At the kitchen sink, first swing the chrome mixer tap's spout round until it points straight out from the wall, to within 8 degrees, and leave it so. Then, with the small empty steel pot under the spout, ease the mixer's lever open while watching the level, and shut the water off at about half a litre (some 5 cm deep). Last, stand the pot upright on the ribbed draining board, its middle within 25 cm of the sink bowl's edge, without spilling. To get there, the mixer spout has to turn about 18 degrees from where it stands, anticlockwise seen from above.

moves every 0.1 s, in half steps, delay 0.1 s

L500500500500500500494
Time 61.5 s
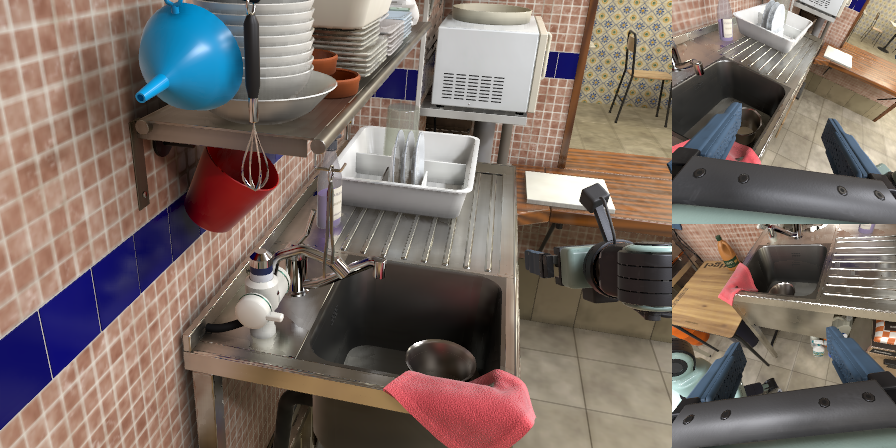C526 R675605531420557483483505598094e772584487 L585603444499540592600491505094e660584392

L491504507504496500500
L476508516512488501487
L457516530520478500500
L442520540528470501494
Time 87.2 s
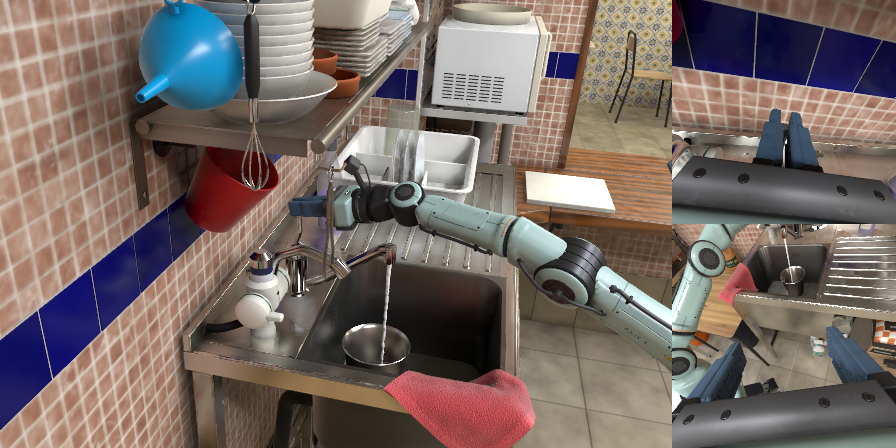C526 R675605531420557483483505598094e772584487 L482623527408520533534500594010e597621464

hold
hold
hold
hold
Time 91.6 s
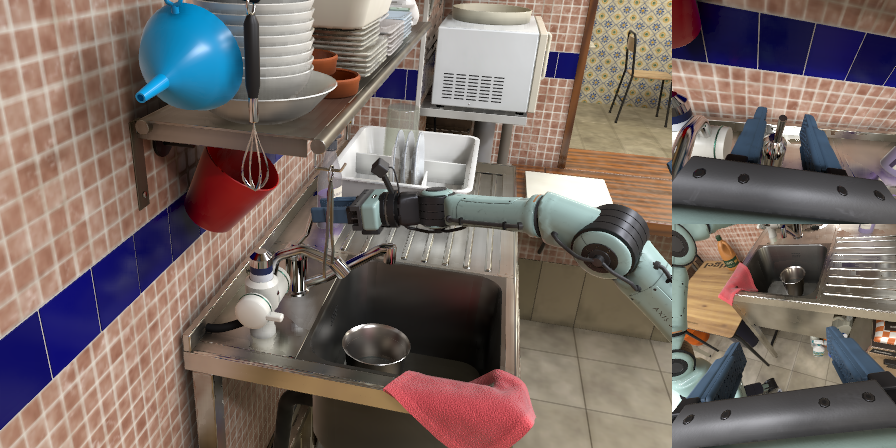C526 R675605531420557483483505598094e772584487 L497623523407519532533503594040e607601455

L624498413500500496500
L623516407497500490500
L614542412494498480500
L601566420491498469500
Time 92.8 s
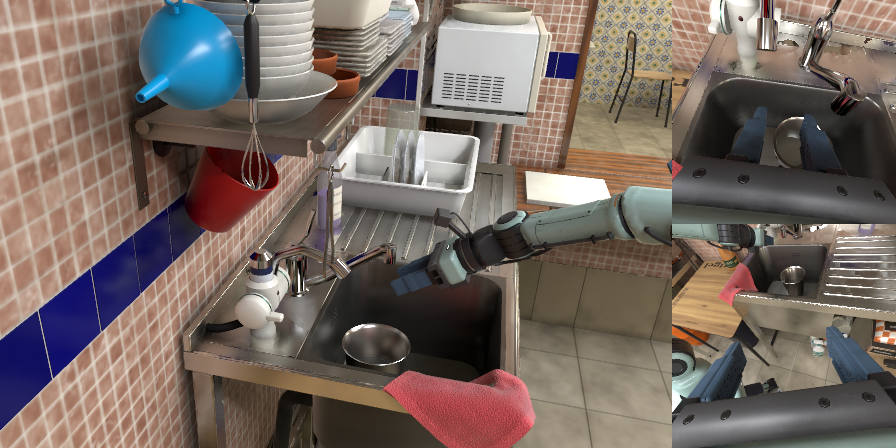C526 R675605531420557483483505598094e772584487 L533648495423559525530499595040e626583431

L488630505509494453500
L475632515514492454500
L466626521518490458500
L462616526519490464500
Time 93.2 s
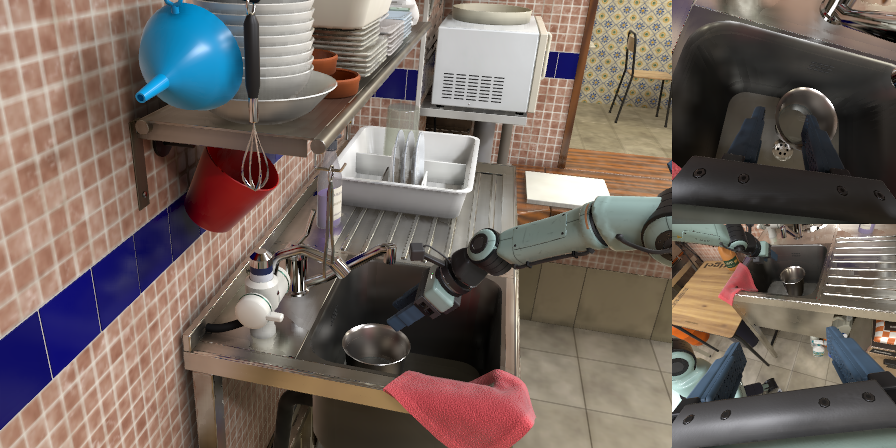C526 R675605531419557483483505598094e772584487 L532670496441577525525488596044e615590440

L466598523517490470500
L472576519514494477503e438558504
L481552512511496485500e455542494
hold
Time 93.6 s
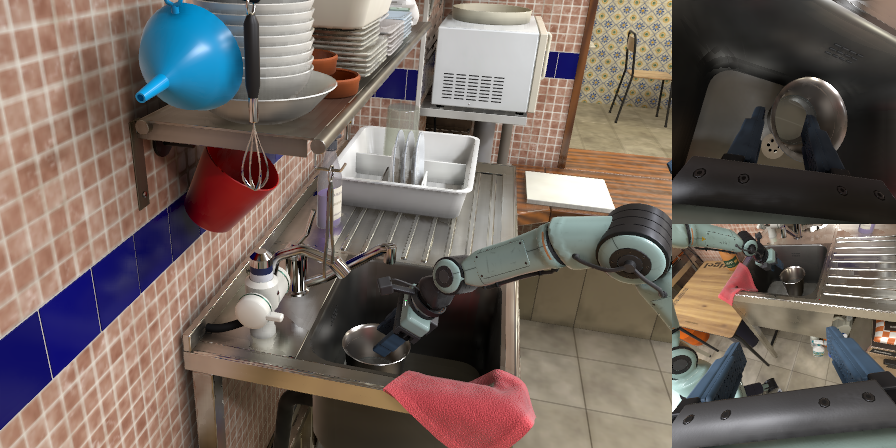C526 R675605531420557483483505598094e772584487 L527683499452583529519478596047e607597442

L494512503
hold
hold
hold
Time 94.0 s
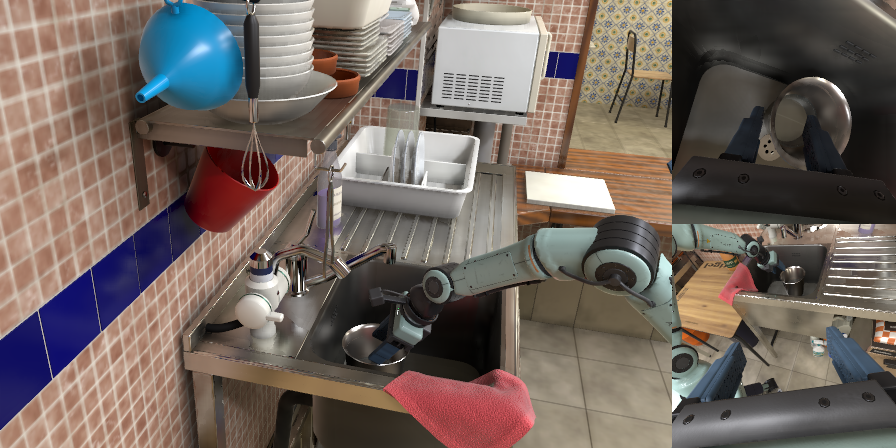C526 R675605531420557483483505598094e772584487 L526687500455584531517474595047e603601441

hold
hold
L496514502
L492530505e482520502
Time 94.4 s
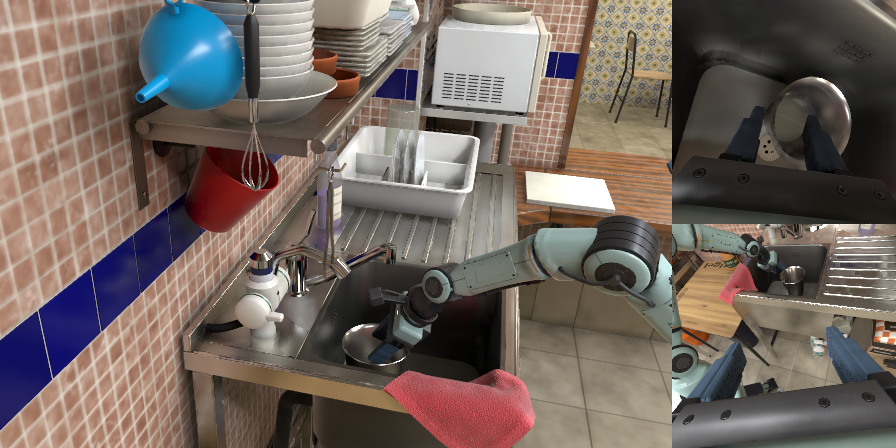C526 R675605531420557483483505598094e772584487 L525687500454584531517474595047e603601441

L485554508
L479570508
L477576510
L477572512
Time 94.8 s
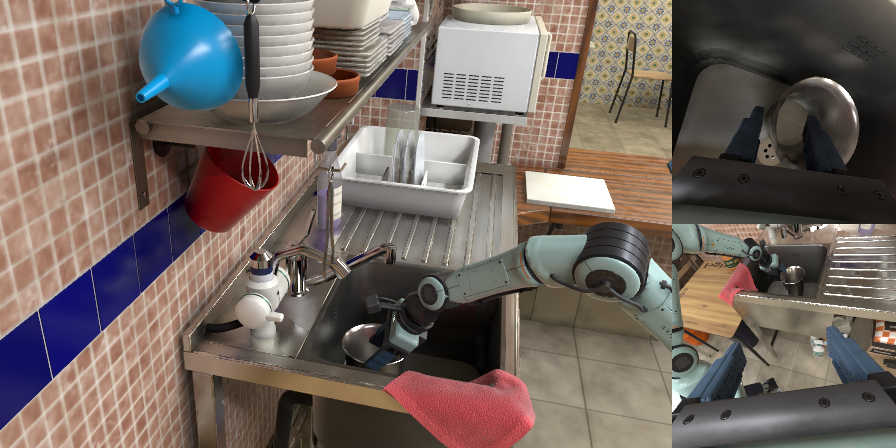C526 R675605531420557483483505598094e772584487 L524693501454584531517474595047e600605442

L481560512
L485548510
L488532505
hold
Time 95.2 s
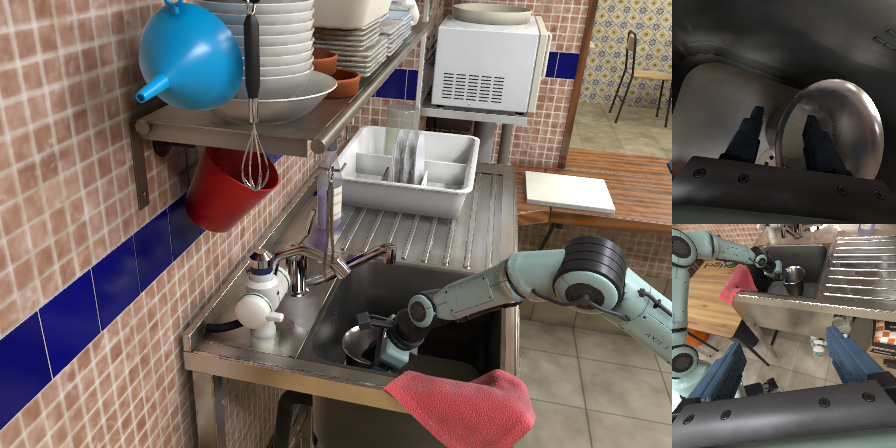C526 R675605531420557483483505598094e772584487 L521703502455584531517474595047e595612445

hold
L500502500500500500460
L500500500500500500460
L500500500500500500461
